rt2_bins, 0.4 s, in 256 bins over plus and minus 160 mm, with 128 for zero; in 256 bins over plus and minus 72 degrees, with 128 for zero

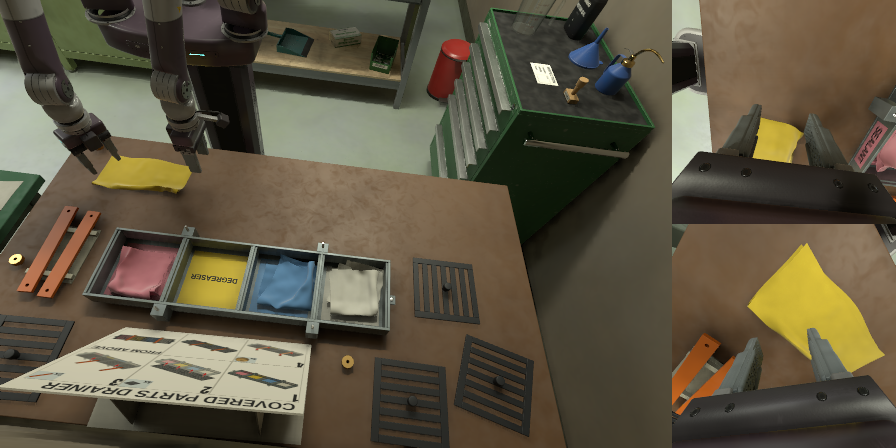R 457 -121 91, 0 0 -100, -82 57 0, 56. L 426 127 108, 1 0 -100, 100 0 1, 55. Base. Camera 1020 488 812, -53 2 -85, -9 99 8

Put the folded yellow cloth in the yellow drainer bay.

0 120 140 130 128 128 101 85 112 151 137 128 128 128 107 128 128 128
